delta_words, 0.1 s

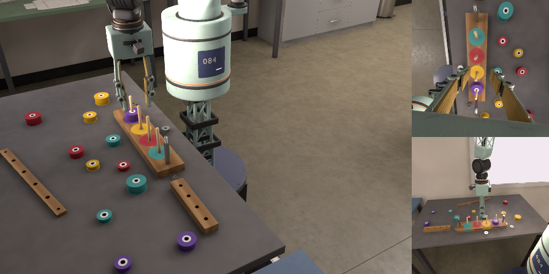R -229 612 1130, -1 100 2, -93 0 -37, 63. Base. Camera 1574, -1 56 83, 100 1 0

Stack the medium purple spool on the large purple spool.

R right 20 up 1 near 54 tipnear 1 cw 3 B500500500
